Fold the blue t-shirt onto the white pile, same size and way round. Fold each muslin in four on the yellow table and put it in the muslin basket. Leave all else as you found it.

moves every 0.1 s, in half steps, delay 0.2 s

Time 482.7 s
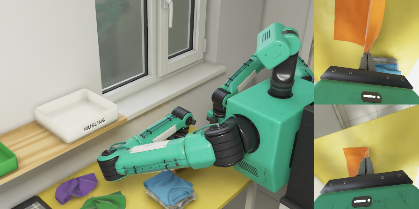C529 R569762635497600501565502424002e639665681 L521761594498600501564502424002e463713524

R494504516485508486500 L483500514482508488500
R494506516485506486500 L481502515482506488500
R494508516483506485500 L481506518482506488500
R495510518483506485500 L480510521482506488500
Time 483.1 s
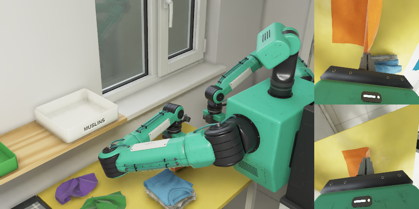C529 R567763638506599488559487421002e638666681 L518761598508599488559486421002e463712527

R495512518484506484500 L481514522480506489500
R494514519485504486500 L483518521480506489500
R492516517484504487500 L483520521483506490500e516498538
R494518516485506486500 L484520519483506490500e514488541
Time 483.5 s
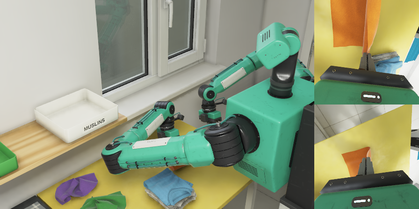C529 R565765642515595474554470421002e636670681 L515763603517595474553469421002e466713533

R496520515485504486500 L485520517483504490500e512482543
R495520513485502489500 L486522515484502491500e516490540
R495520513486502490500 L487522513485502493500
R496524512489500491500 L488524511487502495500e519498535
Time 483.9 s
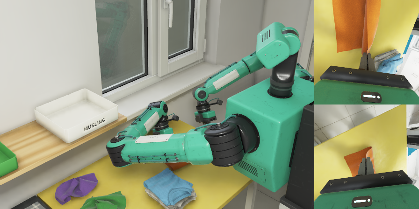C529 R563769646523590462547456424002e632676681 L512768608524589462547455424002e469711541

R498526511489500491500 L490526510488500496500e518490536
R498524508489500491500 L488524508489500495500e519496531
R500524507492498491500 L492522506489502495500
R499522506494498495500 L494520502492500498500
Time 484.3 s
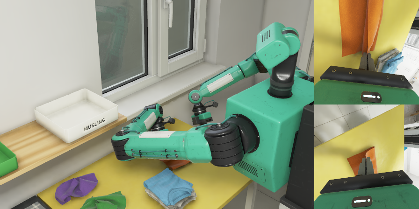C529 R561774648528584453544445429002e627682680 L510773612529583453543445429002e472710548

R501516504495500496500 L496516501494500499500
R502508503498500497500 L496508498
hold
hold
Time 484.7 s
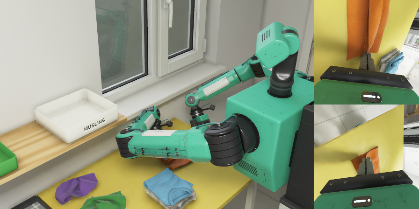C529 R560779650531579447541439432002e624687679 L509778614532579448541439432002e476711553

hold
R505494497 L498496494
R505488494504498499500 L498490494499500503500
R507484493506498501500 L500484493502500503500
